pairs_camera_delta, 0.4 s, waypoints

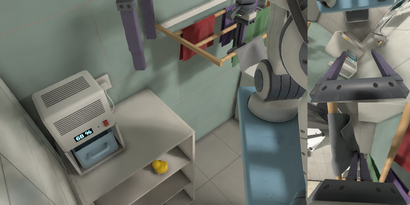R 345 -237 951, 12 70 70, -56 -54 63, 6. L -14 -94 393, 12 70 71, -18 72 -67, 80. Camera 1737, -12 -70 -71

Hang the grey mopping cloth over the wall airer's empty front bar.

R: position x=+1 y=+16 z=+18 rotation rx=+0.1 ry=+0.0 rz=+0.0 grip=-2
